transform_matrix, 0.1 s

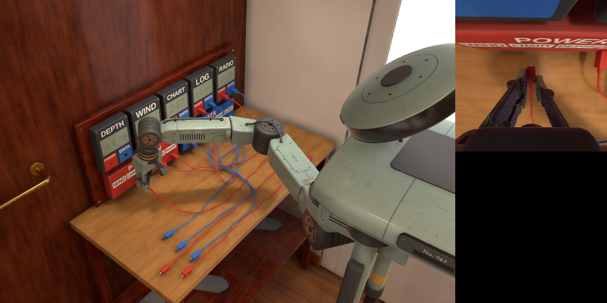R 867 62 865, 24 0 -97, 1 -100 0, 14. Base. Camera -35 736 1832, 50 -62 -61, -78 -63 0
matrix: 0.970 0.011 0.241 0.867 0.011 -1.000 0.000 0.062 0.241 0.002 -0.971 0.865; gripper: 0.014
base: 0.000 0.000 0.000

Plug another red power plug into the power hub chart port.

matrix: 0.970 0.014 0.244 0.874 0.015 -1.000 0.000 0.062 0.244 0.004 -0.970 0.865; gripper: 0.000
